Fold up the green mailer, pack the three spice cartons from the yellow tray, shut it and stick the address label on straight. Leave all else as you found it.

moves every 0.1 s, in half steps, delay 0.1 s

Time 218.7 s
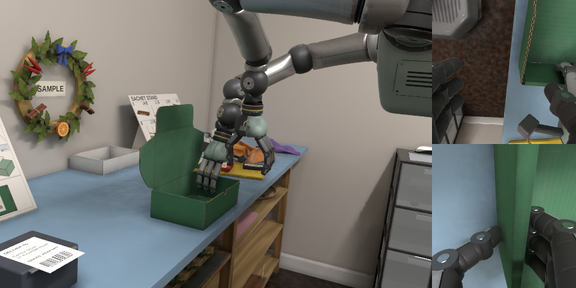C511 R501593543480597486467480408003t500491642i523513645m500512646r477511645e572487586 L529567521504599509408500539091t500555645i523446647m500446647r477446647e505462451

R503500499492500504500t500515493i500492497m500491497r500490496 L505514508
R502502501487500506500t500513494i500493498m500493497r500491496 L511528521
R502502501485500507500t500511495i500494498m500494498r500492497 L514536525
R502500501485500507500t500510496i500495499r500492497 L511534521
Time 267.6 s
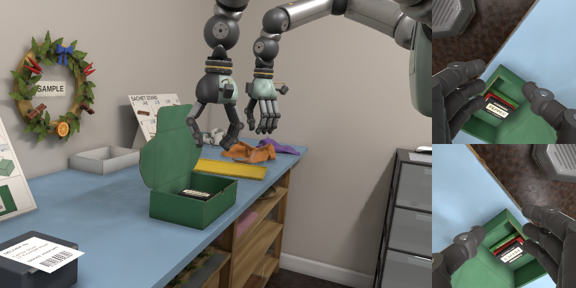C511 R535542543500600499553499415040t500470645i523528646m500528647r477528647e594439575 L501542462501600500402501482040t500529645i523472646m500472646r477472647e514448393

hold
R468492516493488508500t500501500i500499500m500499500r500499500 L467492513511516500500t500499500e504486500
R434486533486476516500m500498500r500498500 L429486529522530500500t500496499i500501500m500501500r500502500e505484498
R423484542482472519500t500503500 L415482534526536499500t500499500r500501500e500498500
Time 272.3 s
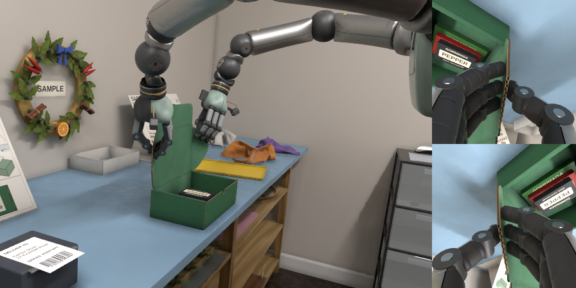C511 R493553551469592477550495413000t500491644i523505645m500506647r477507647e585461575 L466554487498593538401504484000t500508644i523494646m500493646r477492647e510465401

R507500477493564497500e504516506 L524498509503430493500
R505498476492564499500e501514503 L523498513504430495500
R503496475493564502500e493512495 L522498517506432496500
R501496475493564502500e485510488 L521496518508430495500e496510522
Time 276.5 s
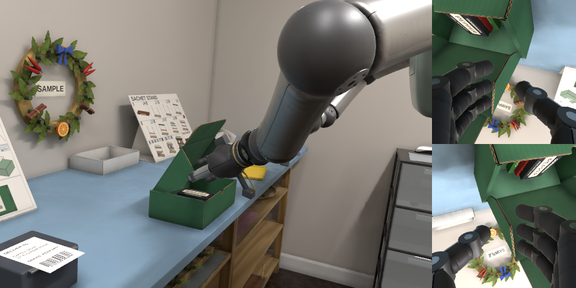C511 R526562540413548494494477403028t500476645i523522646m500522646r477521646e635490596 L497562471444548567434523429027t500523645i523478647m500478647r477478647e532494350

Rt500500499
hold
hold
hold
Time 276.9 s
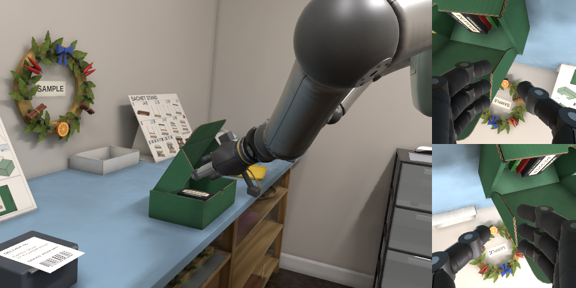C511 R526561541413548494494477403028t500476645i523522646m500522646r477522646e635490596 L497562470444548567434523429028t500524645i523478647m500478647r477478647e532494350

R508498496
hold
R503500499 L503500499
hold
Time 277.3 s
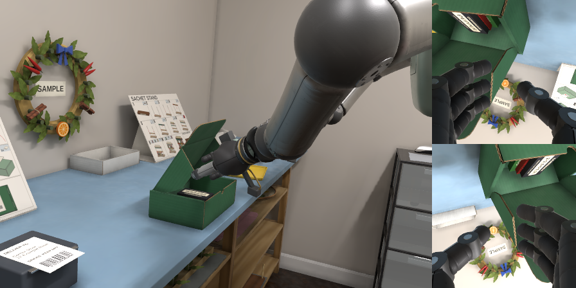C511 R527561541413548494494477403029t500476644i523522646m500522646r477523646e636490596 L498562470444548568434523429028t500524645i523478647m500478647r477478647e532494350

hold
hold
R505498498
R508498496 L508498496 B502500500
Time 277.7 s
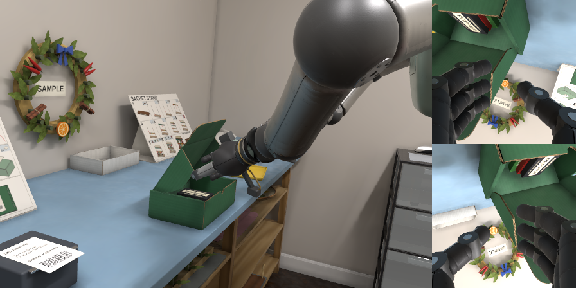C511 R527561541413548494494477403029t500476644i523522646m500522646r477523646e636490596 L498562470444548568434523429028t500524645i523478647m500478647r477478647e532494350

R515498495 L515498493 B506500500
R518498492 L520498492 B510500500
R518500492 L520500492 B511500500
R518500492 L518500492 B511500500
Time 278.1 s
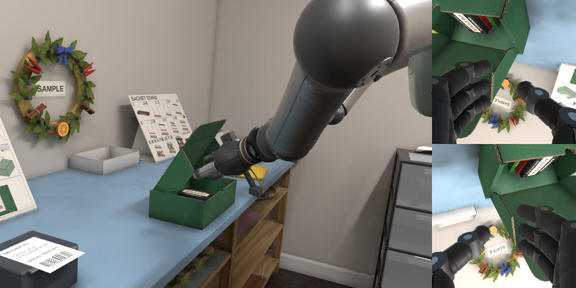C511 R528561540413548494495477403029t500476644i523522646m500522646r477523646e635490597 L498561469444548567434523429028t500524645i523478647m500478647r477478647e531494350

R518498492 L516500491 B509500500
R513496494 L513498494 B506500500
R508498496
R505498498 L505496498
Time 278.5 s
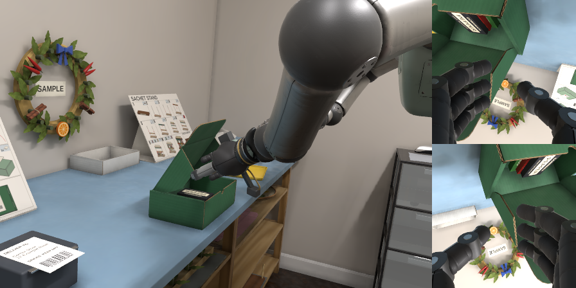C511 R527561541413548494494477403029t500476644i523522646m500522646r477523646e633491599 L497562470444548567434523429028t500524645i523478647m500478647r477478647e529495350

hold
hold
hold
R506474541502478501500t500498500i500502500m500502500r500502500 L507488509491510512500
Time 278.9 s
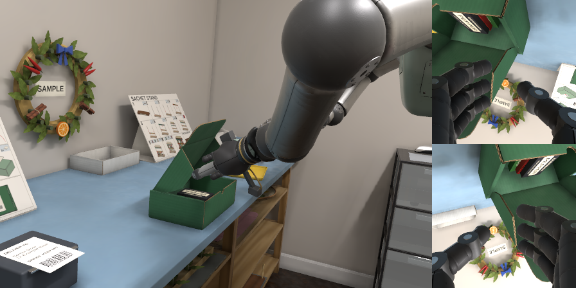C511 R527561541413548494494477403029t500476644i523522646m500522646r477523646e633491599 L498562470444548567434523429028t500524645i523478647m500478647r477478647e529494350

R510454576498458499500i500503500m500503500r500503500 L516476519482522525500t500501500i500499500m500499500
R496462573488462487500t500494500i500506500m500506500r500506500 L522468525478526530500
R469484548480472473500t500498500i500502500m500502500r500502500 L522468525476526530500
R434502527472482462500t500495500i500505500m500505500r500504500 L514472525477526528500
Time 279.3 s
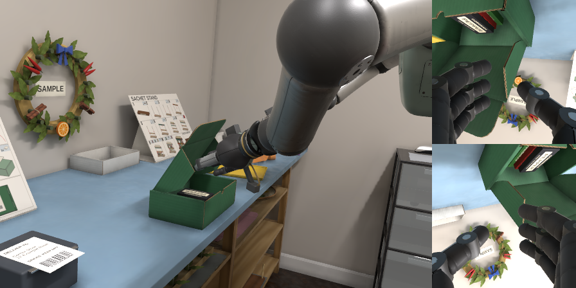C511 R526554552420552471516472405035t500472644i523526646m500526647r477526647e643479601 L501556474446548569421501438030t500524645i523477647m500477647r477478647e527493351

R410514511467490451500t500498500i500502500m500502500r500502500 L512474524479526528500t500501500r500499500
R402520504466492447500t500495500i500505500m500505500r500505500e344484484 L515472523479526528500
R408520502468494449500t500498500i500502500m500502500r500502500 L517470523479526528500
R420516502470494455500t500495500i500505500m500505500r500504500 L516472525481522527500
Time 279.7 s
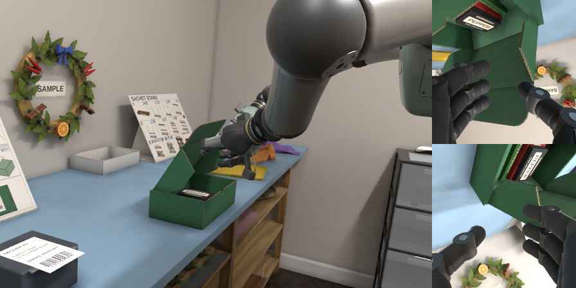C511 R510558555441565452511448415041t500470645i523529646m500529647r477529647e621477599 L504552479449549571414477454030t500525645i523477647m500477647r477477647e525492354

R432516500473496458500t500493500i500507500m500507500r500507500 L515474527483520523500e476484530
R434514499477496464500t500497500i500503500m500503500r500503500 L513476528483520522500t500501500i500499500m500499500r500499500
R433514490481498471500t500495500i500504500m500504500r500504500e376518415 L508478531483518522500
R434512482485498477500t500494500i500506500m500506500r500506500e386522404 L506480534483518522500
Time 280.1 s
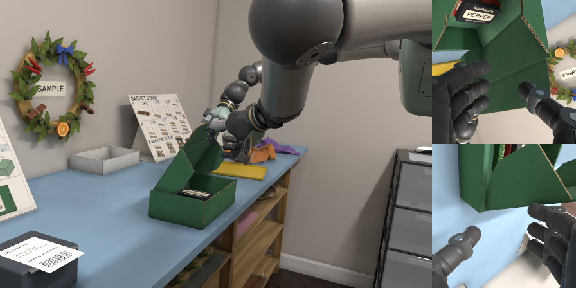C511 R492562554467568435492429430052t500464644i523535646m500535647r477534647e585480582 L506546486452550572415454475031t500526645i523477647m500476647r477476647e519488360

R432508470492498486500t500490500i500509500m500509500r500509500 L507478539483520522500
R422506452t500488500i500511500m500511500r500511500 L508474546482524525500
R436512442t500487500i500512500m500512500r500512500 L509470550479524528500i500499500m500499500
R469522446t500487500i500512500m500512500r500512500 L509470550478524530500
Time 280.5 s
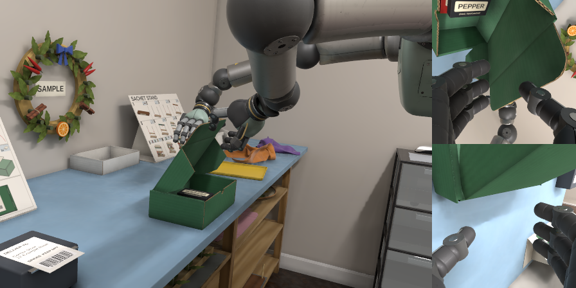C511 R476564545474567431487426434071t500455645i523544647m500544647r477544647e566487560 L507541496454551573423437496032t500526645i523476647m500476647r477476647e512483371

R496530454499502502500t500488500i500511500m500511500r500512500 L510470553479526528500e469456572
R505534453r500508500 L513470556476526530500e472452581
R507528464 L504484553481520523500t500498500i500502500m500502500r500502500e482468572
R509518476i500502500 L489508547
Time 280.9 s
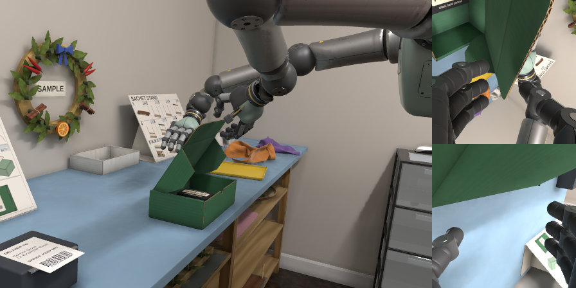C511 R474570536474567431487426434094t500444645i523555647m500555647r477556647e566490558 L509535506456554572438424519033t500526645i523475647m500475647r477476647e508476383

R512510485m500501500 L478526543t500496500i500505500m500504500r500504500
R514504486 L476530540t500497499i500503499m500502499r500502499
R513502488 L484524530500500500500t500490497i500506498m500505498r500506498
L494512515t500497500i500504500m500503500r500504500
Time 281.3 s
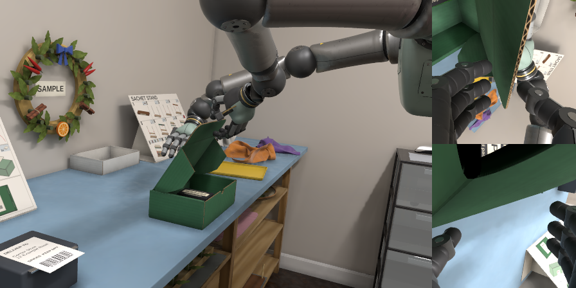C511 R475574532473567431487426434097t500442645i523557647m500557647r477557647e568491561 L504540517457555572442422524027t500523645i523479647m500478646r477479647e505479394

Lt500496500i500504500m500504500r500504500
L503498497t500498501i500504501m500503501r500503501
Lt500496500i500505500m500504500r500505500
Lt500496500i500505500m500504500r500505500
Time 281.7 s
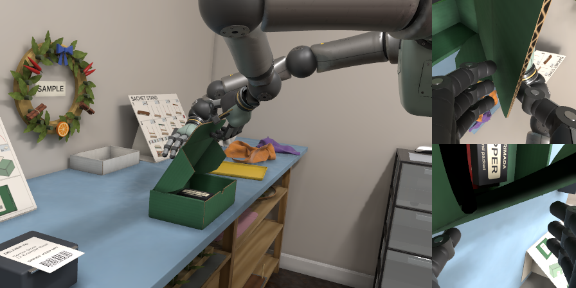C511 R476574532473567431487426434097t500442645i523557647m500557647r477557647e568491561 L503541518457555572442422524018t500518645i523484647m500483646r477484647e505479395

Lt500496500i500506500m500505500r500505500
Lt500496500i500505500m500504500r500505500
Lt500496500i500505500m500504500r500505500
Lt500501500i500501500m500505500r500505500
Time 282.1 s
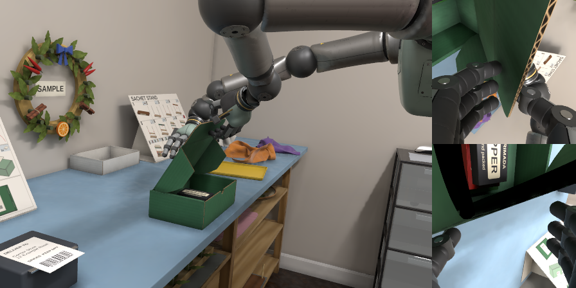C511 R476574532473567431487426434097t500442645i523557647m500557647r477557647e568491561 L503541518457555572442422524010t500514645i523489647m500487646r477489647e505479394

Lr500505500
Li500500499m500505500r500504500
Lm500505500r500503500
Lt500498499i500503499m500501500
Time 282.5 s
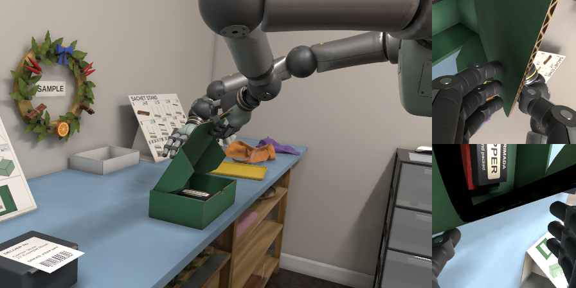C511 R476574531473567431487426434097t500442645i523557647m500557647r477557647e568491561 L503541518457555572442422524006t500515645i523489647m500492646r477494647e505479394

Lt500488495i500508497m500504497r500506497
Lt500479490i500513495m500509495r500510495
Lt500475486i500515493m500512494r500512493
Lt500477488i500516493
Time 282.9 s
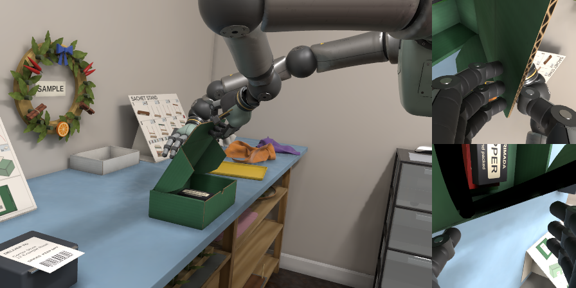C511 R476574532473567431487426434097t500442645i523557647m500557647r477557647e568491561 L503541518457555572442422524000t500512643i523491646m500495645r477498645e505479395

hold
Lr500510495
hold
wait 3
R502498501 L499498502
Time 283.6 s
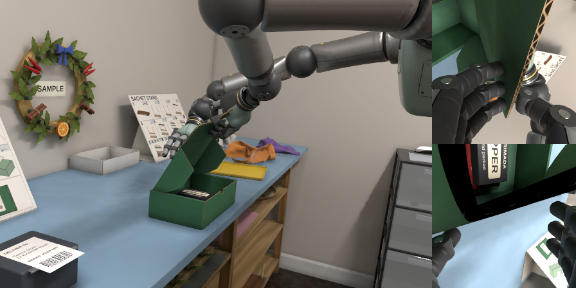C511 R476574532473567431487426434097t500442645i523557647m500557647r477557647e568491561 L503541518457555572441423524000t500511643i523491646m500495645r477498645e505479395

R502500501
hold
hold
hold
L515508495505500510500
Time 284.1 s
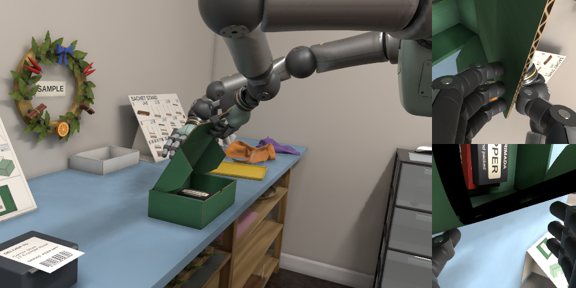C511 R475575532473567431487426434097t500442645i523557647m500557647r477557647e567491560 L503541518457555572441423524000t500511643i523491646m500495645r477498645e505479395

L527520491509500521500
L533526487509500522500
L530526488509500522500e506544513
L524526492511500523500e509554522
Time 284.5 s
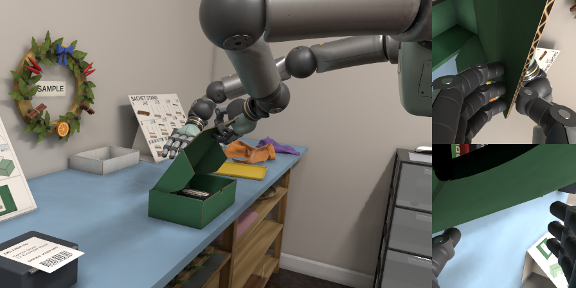C511 R476574532473567431487426434097t500442645i523557647m500557647r477557647e567491560 L508545517451545575452415520000t500511643i523492646m500495645r477498645e506487395

L515524493512500526500e514568531
L510526495513500528500e521580536
L508530496514500531500e531594531
L505532498515500533500e539598521
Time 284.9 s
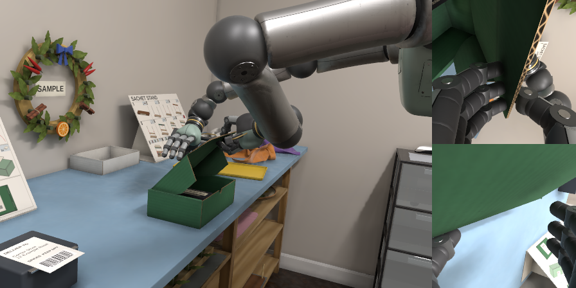C511 R476574532473567431487426434097t500442645i523557647m500557647r477557647e567491560 L511550515444529578469406513000t500511643i523492646m500495645r477498645e510503401

L503532497515498535500e546596513
L499534497515498535500e548586507
L493536502515498535500e549576506
Rt500502501 L487536506515498535500e548568507
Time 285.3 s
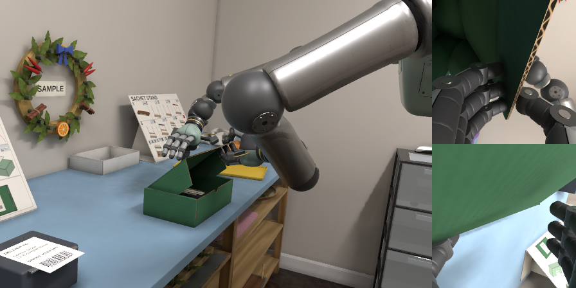C511 R475574532473567431488426433100t500439644i523557647m500557647r477557647e567491559 L512556514440506580493400502000t500512643i523493646m500496645r477499644e520521402

Rt500503501 L482538508513498533500e550564510
Rt500504501 L478536509513498533500t500477487i500510495r500511495e550558514
Rt500504501 L478530509513498533500i500506497r500514493e551554519
Rt500504501 L485526507512498526500t500487494i500503499m500505497r500509496e547544518
